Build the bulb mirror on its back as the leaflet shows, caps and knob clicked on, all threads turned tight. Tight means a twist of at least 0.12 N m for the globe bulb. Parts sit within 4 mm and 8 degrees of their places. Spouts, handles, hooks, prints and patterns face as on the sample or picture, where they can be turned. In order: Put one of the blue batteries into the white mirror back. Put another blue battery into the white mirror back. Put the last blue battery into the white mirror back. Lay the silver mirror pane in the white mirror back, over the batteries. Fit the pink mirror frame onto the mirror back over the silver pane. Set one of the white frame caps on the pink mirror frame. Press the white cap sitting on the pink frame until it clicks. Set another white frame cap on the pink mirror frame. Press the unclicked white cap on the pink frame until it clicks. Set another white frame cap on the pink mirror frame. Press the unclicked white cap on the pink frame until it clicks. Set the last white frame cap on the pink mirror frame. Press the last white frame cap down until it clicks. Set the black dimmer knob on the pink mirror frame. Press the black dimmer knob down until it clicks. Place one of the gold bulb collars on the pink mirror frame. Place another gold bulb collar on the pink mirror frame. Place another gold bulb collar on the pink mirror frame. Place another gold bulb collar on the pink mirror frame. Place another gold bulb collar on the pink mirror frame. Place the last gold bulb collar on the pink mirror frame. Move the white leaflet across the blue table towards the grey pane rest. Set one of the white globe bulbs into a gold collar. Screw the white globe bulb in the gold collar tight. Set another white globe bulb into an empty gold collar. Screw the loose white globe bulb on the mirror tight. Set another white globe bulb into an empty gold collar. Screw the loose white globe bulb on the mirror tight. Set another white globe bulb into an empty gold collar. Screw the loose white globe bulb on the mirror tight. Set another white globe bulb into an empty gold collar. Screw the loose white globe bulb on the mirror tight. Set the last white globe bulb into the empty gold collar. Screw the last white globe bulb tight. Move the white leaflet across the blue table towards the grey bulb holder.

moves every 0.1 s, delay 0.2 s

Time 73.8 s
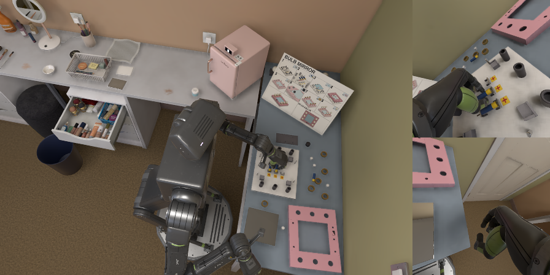C560 R549838288492598517559519421006t518532606i518562608m507543574r490540566l479539560e473814268 L595852406503600499402503521007t515469624i516439626m507456565r491459558l478458552e511822457

L500492500m499500506l501501503
L500492501t500501500m499500505r499499504
L500494501m500499504r499500505l500500502
Lm500500502r500499503
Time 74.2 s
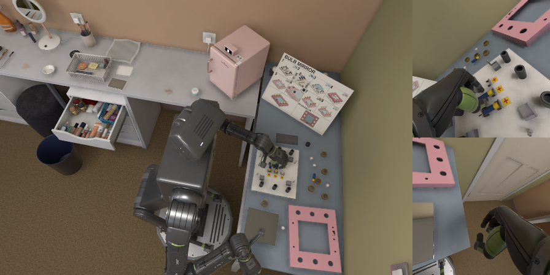C560 R549838288492598517559519421006t518532606i518562608m507543574r490540566l479539560e473814268 L595849406503600499402503521006t515469625i515437626m507458569r491460561l479460555e512821457

L499499500m500500502r500500502l500500502
Lm500499502r500500501
Ll500500502
Lr500500501
Lt500496500i501506500l501501501
